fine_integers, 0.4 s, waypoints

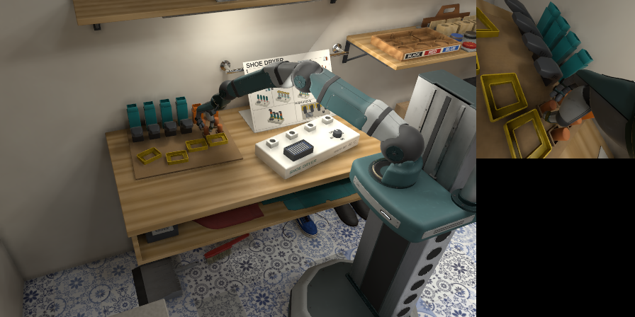R 438 -657 851, 1 0 -100, 48 -88 0, 33, tips 15 23 124, 23 71 126, 7 71 125. Base. Camera 827 643 1751, -30 -73 -62, -93 37 1
43831,-65717,85096,30420,7717,80,3349,1472,2267,12387,2343,7089,12566,655,7142,12510,0,0,0

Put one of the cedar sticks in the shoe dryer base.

43853,-65743,84968,30422,7764,45,2599,1472,2767,12387,2343,6389,12466,655,6543,12510,5,0,1
